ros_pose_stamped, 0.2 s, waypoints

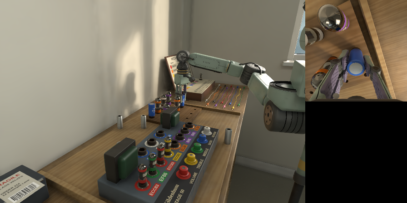R 703 -304 82, 0 0 -100, -38 -92 0, 32. Base. Camera 339 727 432, 45 -83 -32, -88 -47 -1
pose: {position: {x: 0.7029, y: -0.3038, z: 0.0821}, orientation: {x: -0.981, y: 0.196, z: 0.001, w: 0.001}}
gripper: {position: 0.0324}
base: {forward: 0.0000, left: 0.0000, turn_left: 0.000}

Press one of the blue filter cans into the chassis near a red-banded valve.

gripper: {position: 0.0000}
base: {forward: -0.0001, left: 0.0001, turn_left: 0.000}
